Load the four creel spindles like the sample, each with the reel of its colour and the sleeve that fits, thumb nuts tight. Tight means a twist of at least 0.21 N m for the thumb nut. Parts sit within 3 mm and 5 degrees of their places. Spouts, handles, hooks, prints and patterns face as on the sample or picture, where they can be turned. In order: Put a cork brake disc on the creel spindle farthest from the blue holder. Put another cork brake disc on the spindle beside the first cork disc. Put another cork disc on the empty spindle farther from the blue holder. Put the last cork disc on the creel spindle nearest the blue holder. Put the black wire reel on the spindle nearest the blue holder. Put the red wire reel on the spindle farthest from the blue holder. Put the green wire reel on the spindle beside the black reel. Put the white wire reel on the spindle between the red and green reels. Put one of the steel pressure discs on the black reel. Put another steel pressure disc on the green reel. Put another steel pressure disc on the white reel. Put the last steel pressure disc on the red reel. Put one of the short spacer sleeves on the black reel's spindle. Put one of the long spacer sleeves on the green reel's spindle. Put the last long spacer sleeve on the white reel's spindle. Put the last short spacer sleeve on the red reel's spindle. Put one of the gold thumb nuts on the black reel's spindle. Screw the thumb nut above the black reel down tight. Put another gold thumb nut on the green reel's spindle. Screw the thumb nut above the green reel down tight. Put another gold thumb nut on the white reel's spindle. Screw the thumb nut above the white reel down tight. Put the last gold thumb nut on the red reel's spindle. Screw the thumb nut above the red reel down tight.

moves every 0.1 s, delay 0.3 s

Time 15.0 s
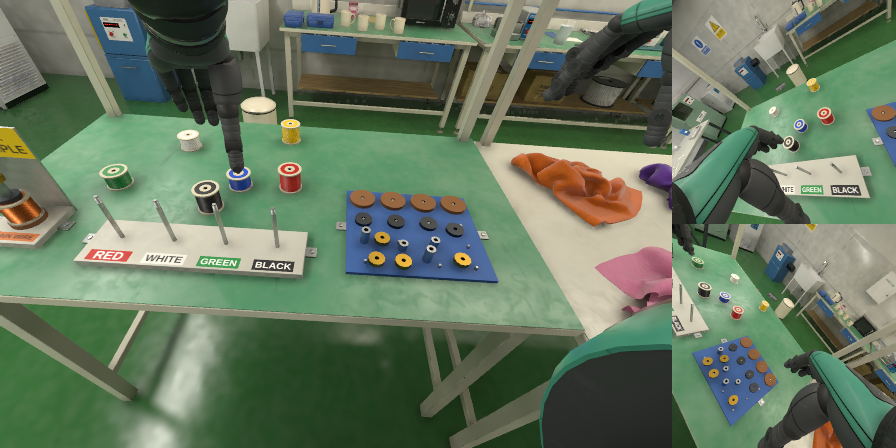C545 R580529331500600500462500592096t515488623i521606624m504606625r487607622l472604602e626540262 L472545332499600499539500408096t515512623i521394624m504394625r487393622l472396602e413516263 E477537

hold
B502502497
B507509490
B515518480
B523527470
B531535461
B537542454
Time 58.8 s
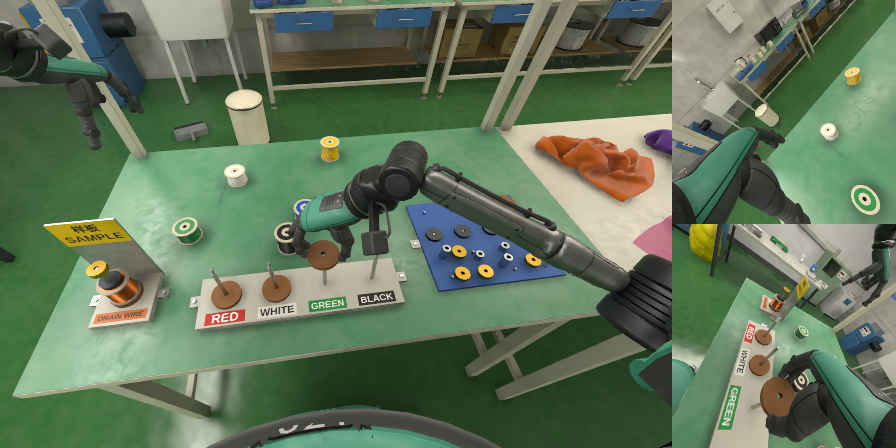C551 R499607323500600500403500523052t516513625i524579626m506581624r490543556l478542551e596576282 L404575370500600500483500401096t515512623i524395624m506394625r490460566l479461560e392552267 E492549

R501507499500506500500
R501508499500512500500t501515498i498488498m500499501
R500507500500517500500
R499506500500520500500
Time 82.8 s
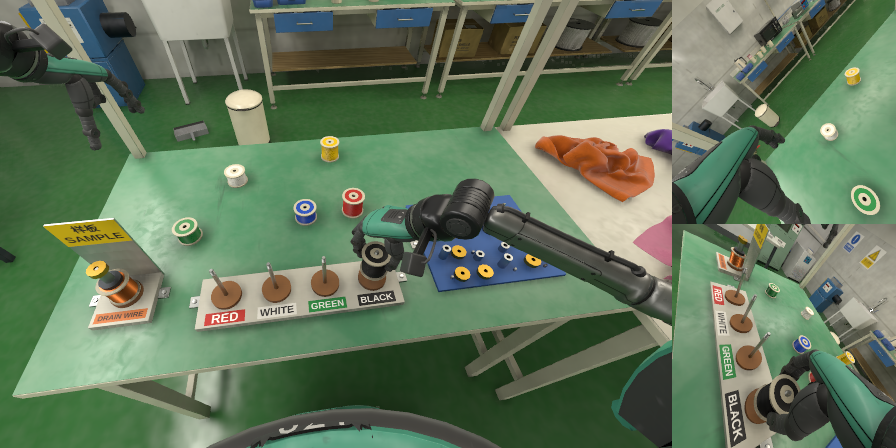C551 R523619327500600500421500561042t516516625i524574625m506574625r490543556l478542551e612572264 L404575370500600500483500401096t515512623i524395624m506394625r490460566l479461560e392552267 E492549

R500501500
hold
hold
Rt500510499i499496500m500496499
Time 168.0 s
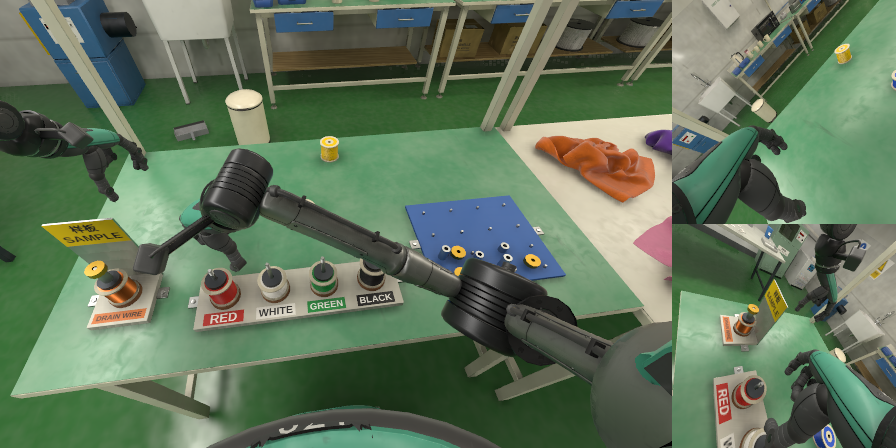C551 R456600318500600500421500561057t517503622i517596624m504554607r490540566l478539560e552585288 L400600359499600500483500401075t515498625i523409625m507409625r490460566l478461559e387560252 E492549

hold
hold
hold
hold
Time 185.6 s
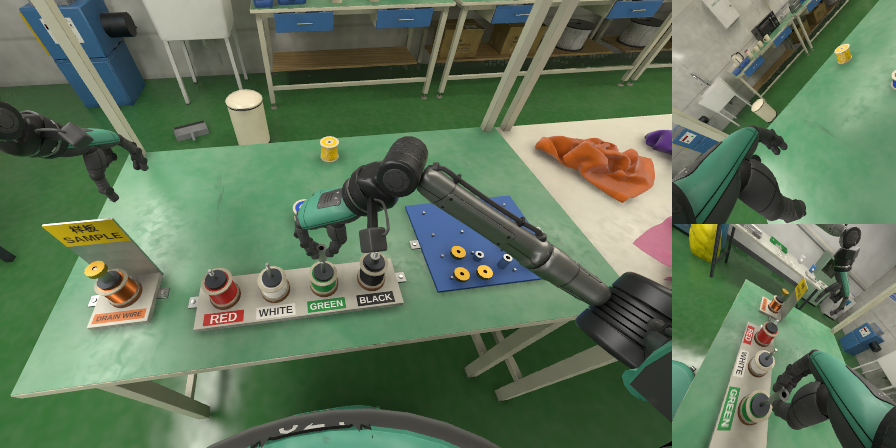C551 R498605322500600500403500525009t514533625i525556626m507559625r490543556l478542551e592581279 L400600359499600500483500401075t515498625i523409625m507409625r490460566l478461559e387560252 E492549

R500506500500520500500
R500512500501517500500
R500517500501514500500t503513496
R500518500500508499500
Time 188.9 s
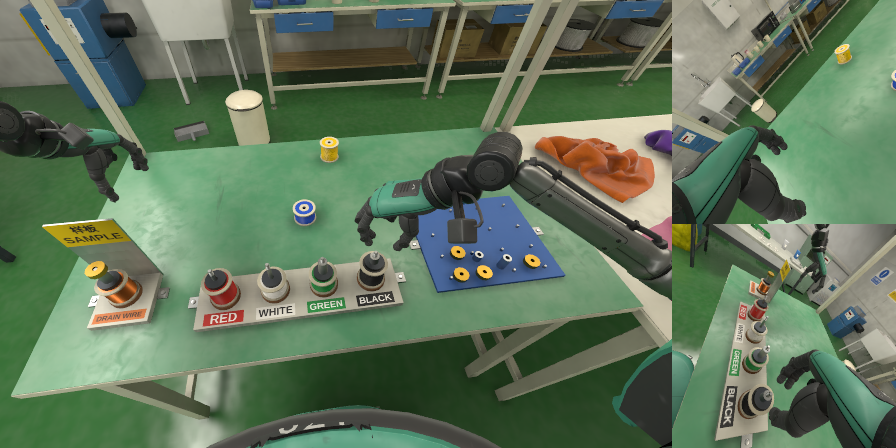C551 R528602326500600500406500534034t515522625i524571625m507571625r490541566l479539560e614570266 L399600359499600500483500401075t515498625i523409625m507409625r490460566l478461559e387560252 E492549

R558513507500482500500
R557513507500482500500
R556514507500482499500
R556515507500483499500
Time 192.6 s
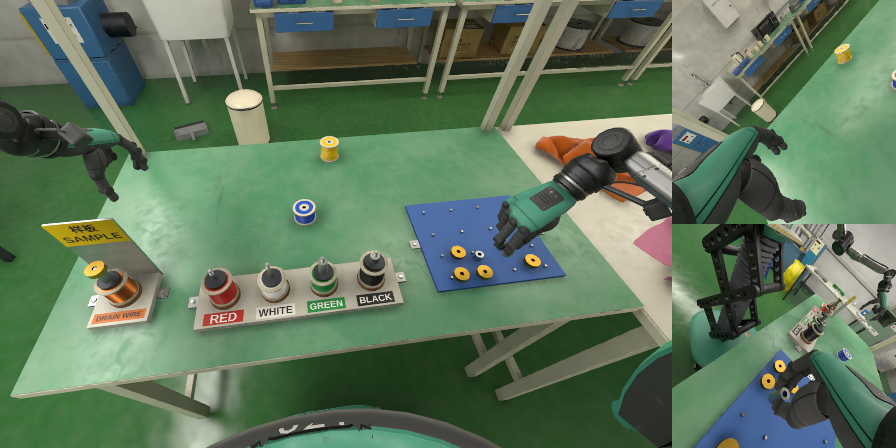C551 R592616334501600500405501468010t515534624i524559625m506560626r490541560l479540555e619562264 L400600359499600500483500401075t515498625i523409625m507409625r490460566l478461559e387560252 E492549

R442485492500507500500
R441488492500507501500r499501499l500501499
R441490492500507501500
R440491493500507501500
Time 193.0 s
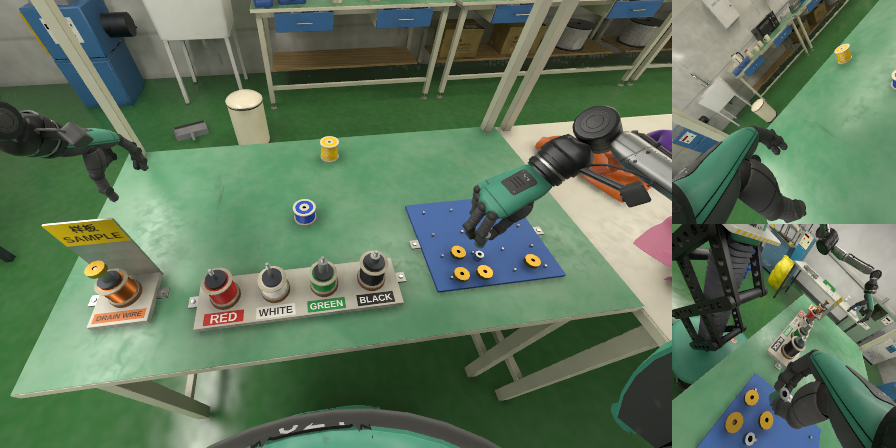C551 R571606331501600500403501476010t515534624i523559625m506559625r490541557l478541552e621559263 L400600359499600500483500401075t515498625i523409625m507409625r490460566l478461559e387560252 E492549

R440492493500508500500r500501499l500501499
R440493492500508501500
R441494492500508501500
R441495492500507501500
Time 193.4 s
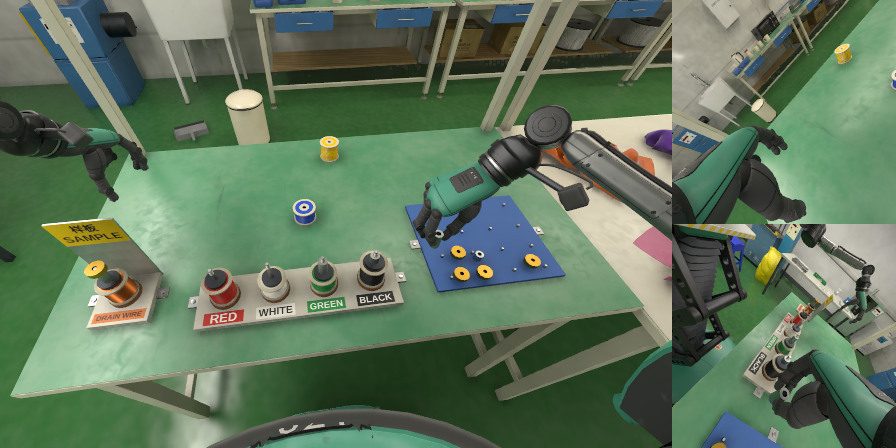C551 R547602328500600500401500486010t515534624i523559625m506560625r490542557l478541552e617564266 L400600359499600500483500401075t515498625i523409625m507409625r490460566l478461559e387560252 E492549

R440495492501507500500
R440496492501507500500
R440496492500507500500
R441497492500507501500
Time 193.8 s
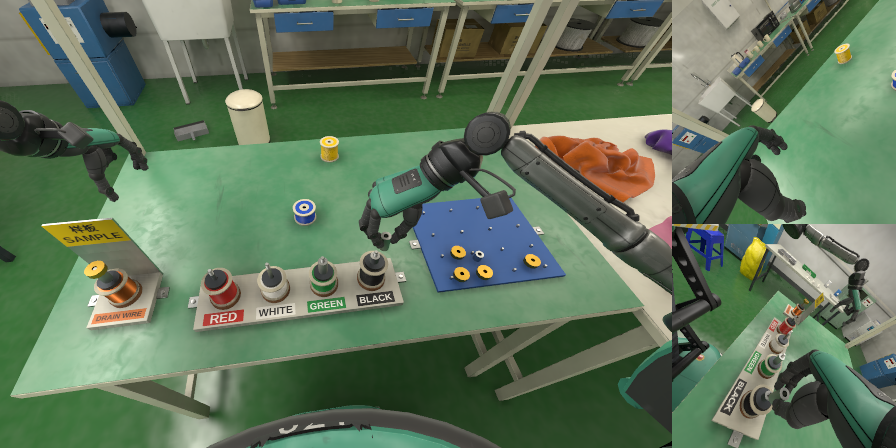C551 R523600325500600500400500496010t515534624i523559625m506560625r490543556l478542551e608572273 L400600359499600500483500401075t515498625i523409625m507409625r490460566l478461559e387560252 E492549

R441498492500507501500
R441499492501506501500
R444501493501505500500
R450504494500504500500
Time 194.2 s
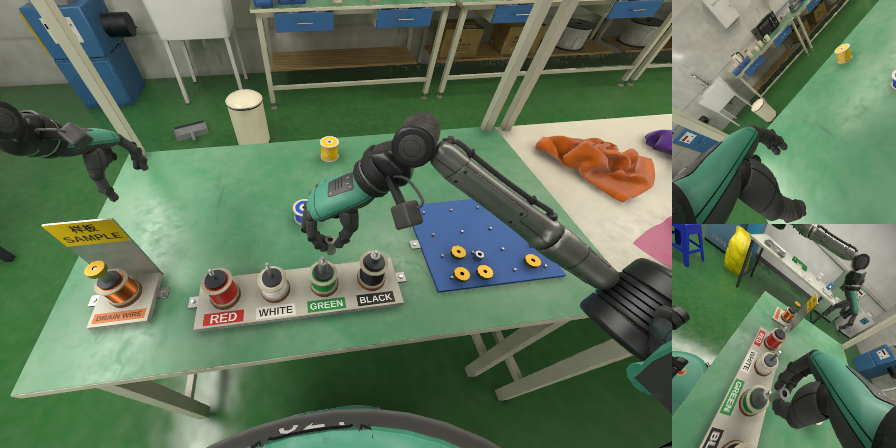C551 R499599322500600500400500506010t515534624i523559625m506560625r490543556l478542551e593578282 L400600359499600500483500401075t515498625i523409625m507409625r490460566l478461559e387560252 E492549

R463509495500503500500
R476512497
R489509498
R497504499500501501500
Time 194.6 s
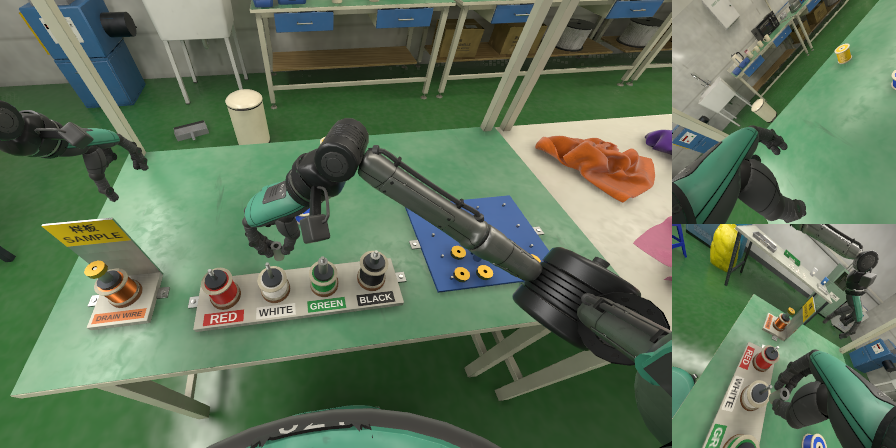C551 R478600319501600500401501512010t515534624i523559625m506560625r490543556l478542551e576581289 L400600359499600500483500401075t515498625i523409625m507409625r490460566l478461559e387560252 E492549

hold
hold
hold
R502501500
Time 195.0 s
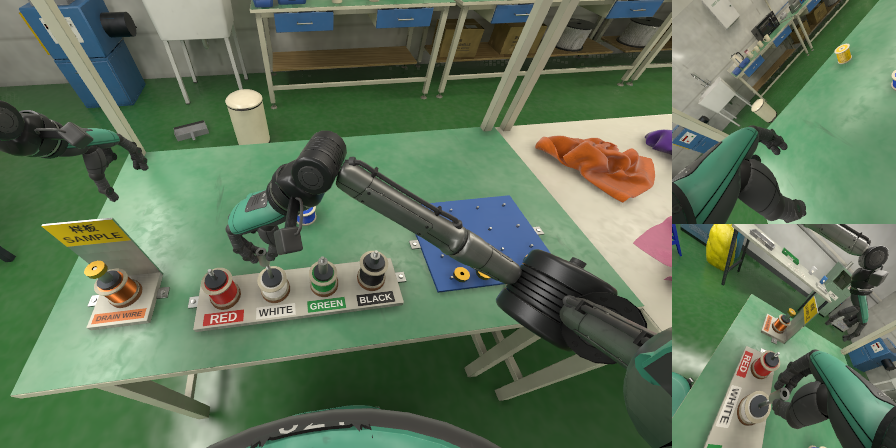C551 R473603319500600500401500514010t515534624i523559625m506560625r490543556l478542551e570583289 L400600359499600500483500401075t515498625i523409625m507409625r490460566l478461559e387560252 E492549

R502503501
R502504501
R500504501
R500505501500503500500
R500507500500506500500
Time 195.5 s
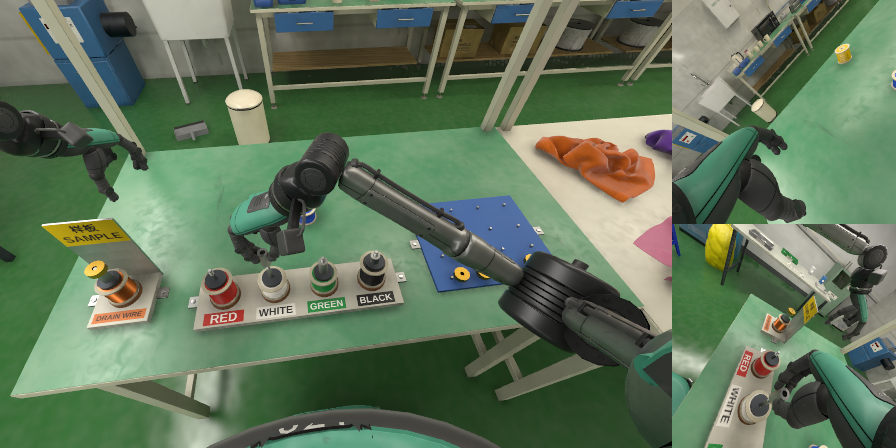C551 R474603319500600500401500514010t515534624i523559625m506560625r490543556l478542551e571583288 L400600359499600500483500401075t515498625i523409625m507409625r490460566l478461559e387560252 E492549

R500507499500512500500
R500507499500517500500
R500505500501520500500
R500506500501520500500
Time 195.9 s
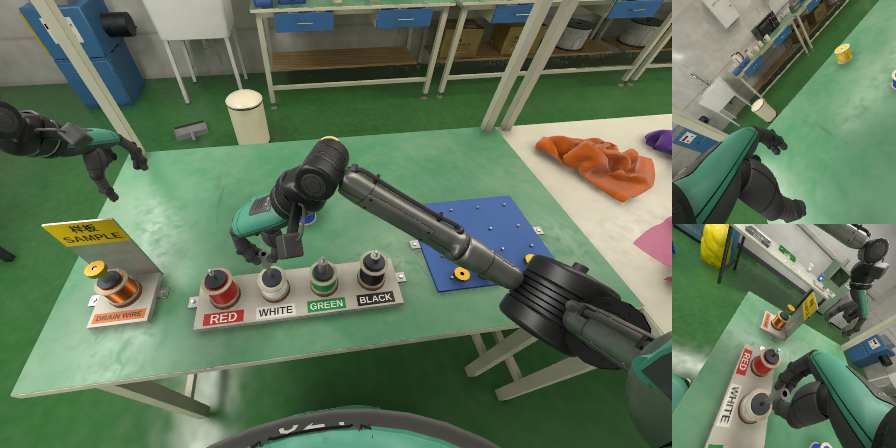C551 R474606319500600500402500519010t515534624i523559625m506560625r490543556l478542551e572584286 L400600359499600500483500401075t515498625i523409625m507409625r490460566l478461559e387560252 E492549

R500511499500517500500
R500518499500514499500
R500519500500508499500
R500515500
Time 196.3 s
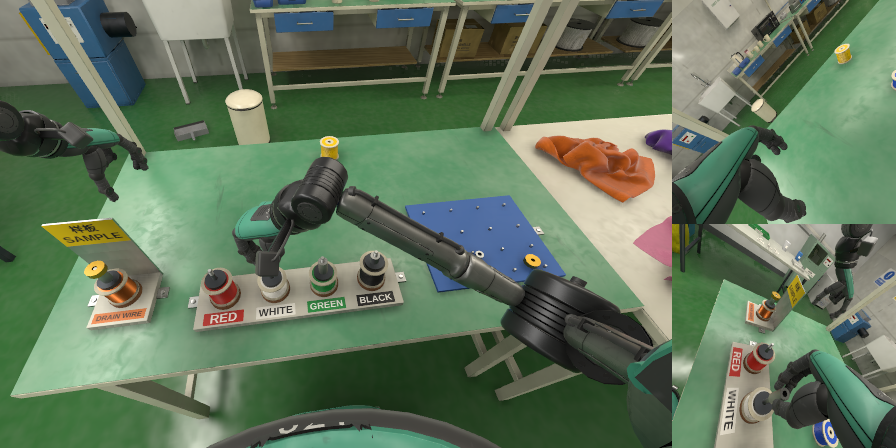C551 R474609319499600500410499545010t515534624i523559625m506559625r490543556l478542551e571588282 L400600359499600500483500401075t515498625i523409625m507409625r490460566l478461559e387560252 E492549

R500508500
hold
R500500500
hold
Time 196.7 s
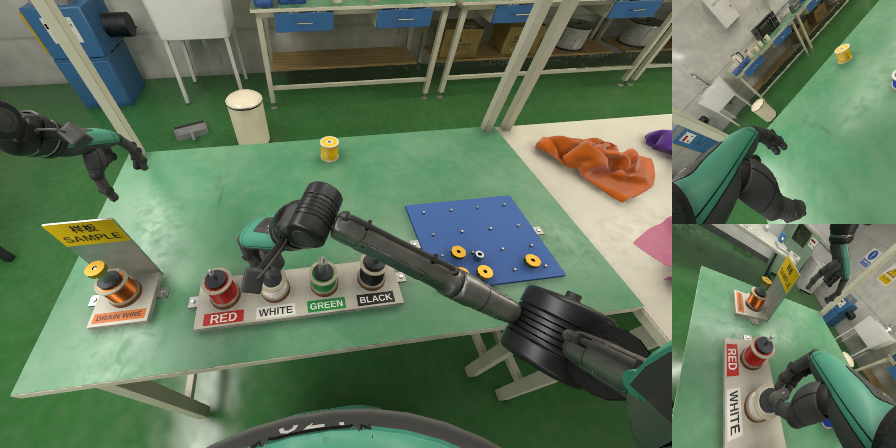C551 R474615319500600500415500553010t515534624i523559625m506559625r490543556l478542551e571590280 L400600359499600500483500401075t515498625i523409625m507409625r490460566l478461559e387560252 E492549

hold
Rt500505498i500497499m500497499
Rt500501500i500499500m500499500
Rt500499500i500501500m500501500
Rt500499500i500502500m500502500
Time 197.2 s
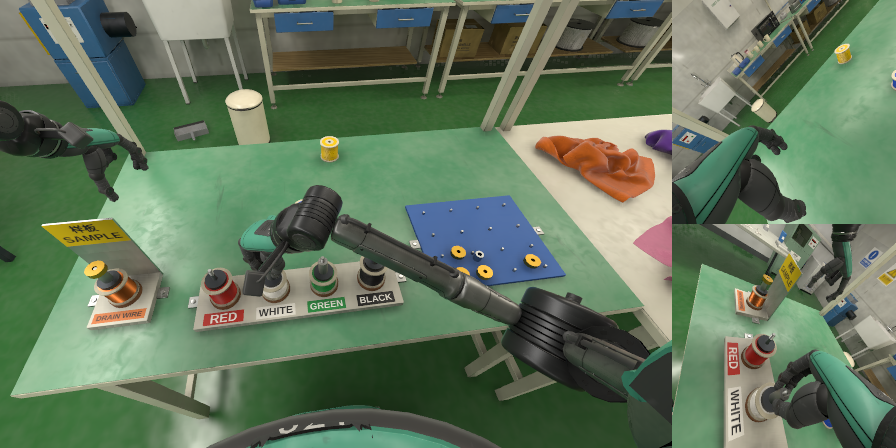C551 R474616319500600500415500553010t515534624i523559625m506559625r490543556l478542551e571590280 L400600359499600500483500401075t515498625i523409625m507409625r490460566l478461559e387560252 E492549

Rt500498500i500503500m500503500
Rt500498500i500503500m500503500
Rt500492500i500508500m500508500r500500503l500498503
Rt500492500i500509500m500508500r500499504l500499503
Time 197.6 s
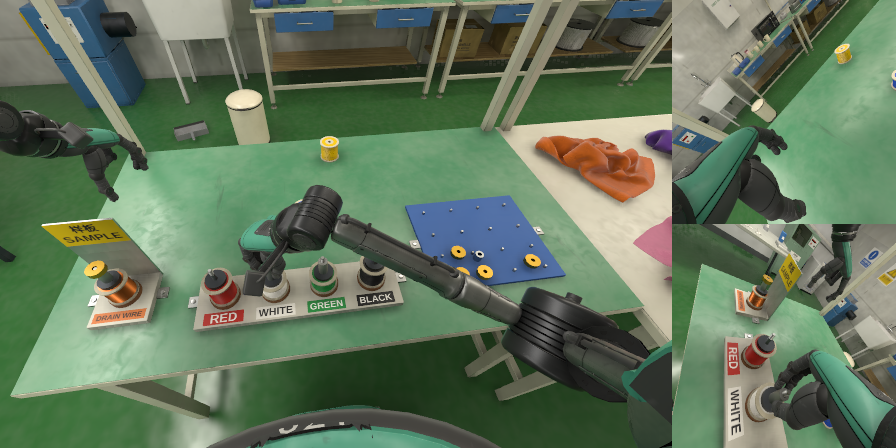C551 R474616319500600500415500553014t515532625i524561625m506561625r490543556l478542551e571590280 L400600359499600500483500401075t515498625i523409625m507409625r490460566l478461559e387560252 E492549

Rr500498507l500499503
Rl501499505
Rr500500504
Rr500500502
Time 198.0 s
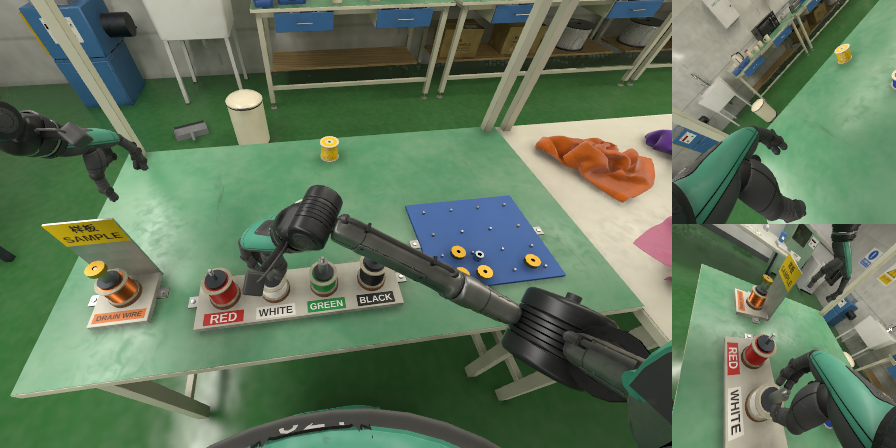C551 R474616319500600500415500553029t515525625i524569625m506569625r490542559l478541553e571590280 L400600359499600500483500401075t515498625i523409625m507409625r490460566l478461559e387560252 E492549

R502489500500499500500r500500502l500500502
R504470501500495500500
R514457503500492500500
R529457506500489500500r500499501l501499501
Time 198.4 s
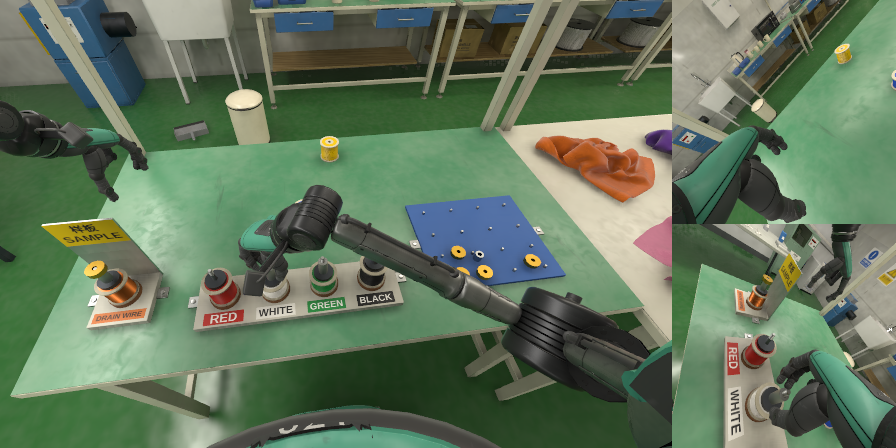C551 R474616319500600500415500553033t515523625i524571625m506571625r490541564l478540558e571590280 L400600359499600500483500401075t515498625i523409625m507409625r490460566l478461559e387560252 E492549

R544469508500487500500
R554482510500485500500
R559493511499484500500
R560500511499483500500
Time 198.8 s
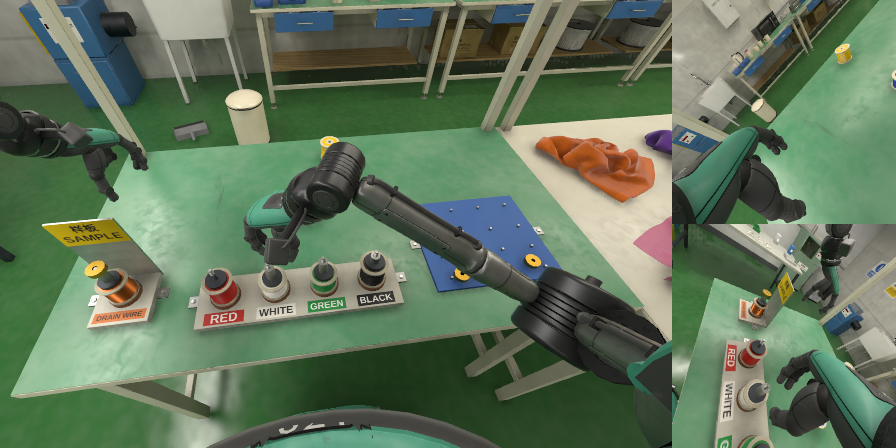C551 R481600320500600501410500543033t515523625i524571625m506571625r490540566l479539559e575586284 L400600359500600500483500401075t515498625i523409625m507409625r490460566l478461559e387560252 E492549

R560505511499483500500
R560508511500482500500
R559510511500482500500
R559511511500481500500
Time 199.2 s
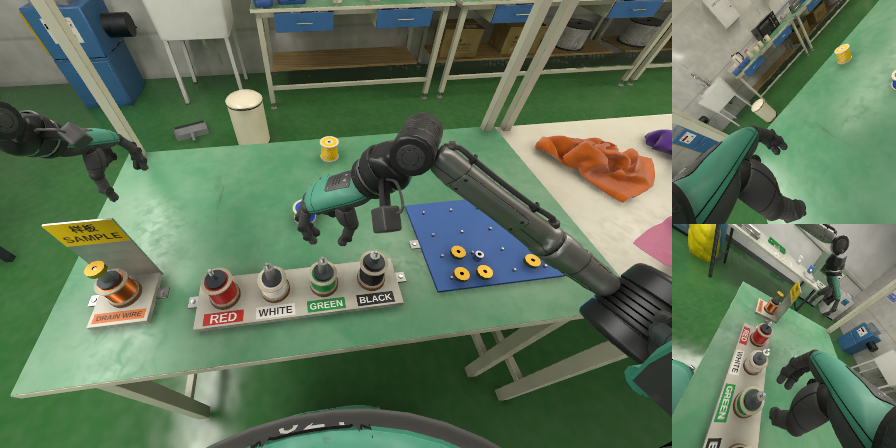C551 R504598324500600501402500521033t515523625i524571625m506571625r490540566l479539559e593579281 L400600359500600500483500401075t515498625i523409625m507409625r490460566l478461559e387560252 E492549

R559512511499481500500
R558513511499481500500
R557514511500481499500
R557515511500481499500
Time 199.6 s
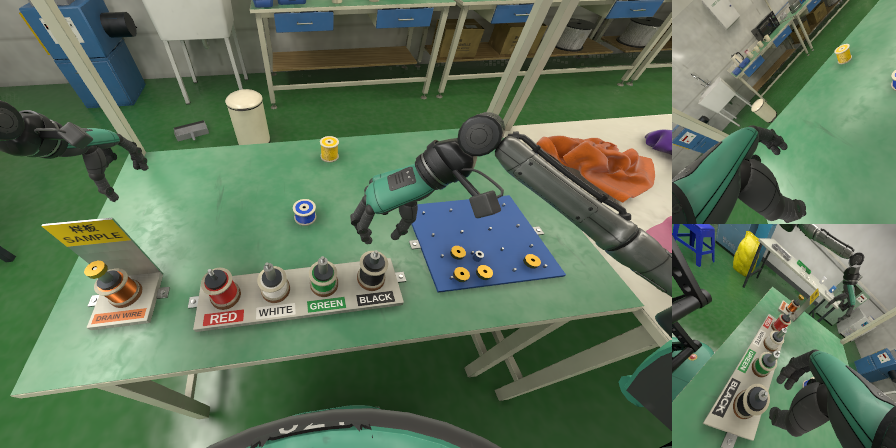C551 R528602329499600501400500496033t515523625i524571625m506571625r490540566l479539559e607572274 L400600359500600500483500401075t515498625i523409625m507409625r490460566l478461559e387560252 E492549

R557516511500482500500
R557517511500483500500
R556520510501483499500
R555522510501484499500
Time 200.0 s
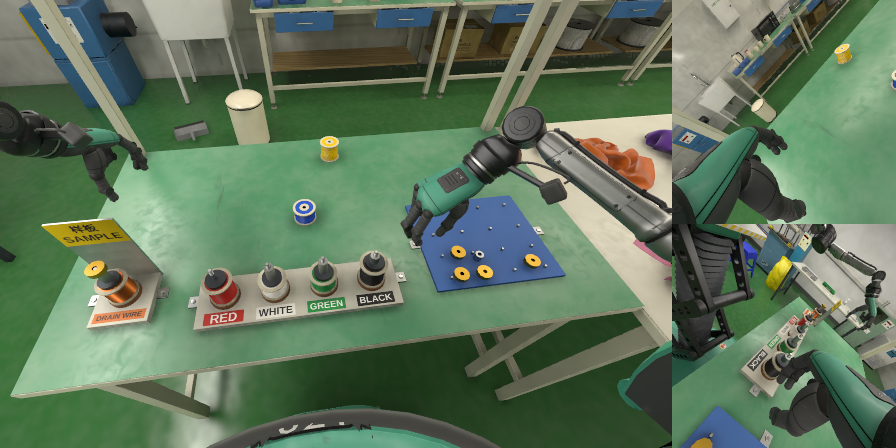C551 R551607333499600500404499471033t515523625i524571625m506571625r490540566l479539559e612568271 L400600359500600500483500401075t515498625i523409625m507409625r490460566l478461559e387560252 E492549

R551528509500485499500
R544534509500487499500
R531538506500490499500
R516537504500493498500
